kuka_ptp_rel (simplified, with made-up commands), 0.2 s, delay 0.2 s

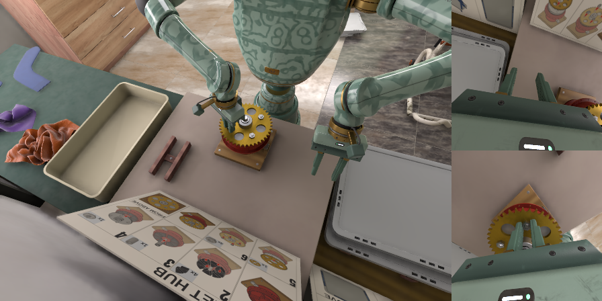R joints 106 13 -112 89 -103 84 74, 470 -32 147, 0 0 -100, -45 -89 0, 16. L joints 105 55 -107 109 -133 80 42, 535 279 186, 43 4 -90, 8 -100 0, 40. Torso joints 387. Base. Camera 842 193 755, -41 -28 -87, -43 90 -9

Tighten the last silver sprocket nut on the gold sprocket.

R: PTP_REL {A1 -0.63, A2 0.25, A3 0.65, A4 -0.20, A5 -0.42, A6 0.34, A7 21.46}
R: GRIP(0.3)
L: PTP_REL {A1 -0.11, A2 0.00, A3 -0.02, A4 -0.06, A5 -0.02, A6 -0.11, A7 0.03}
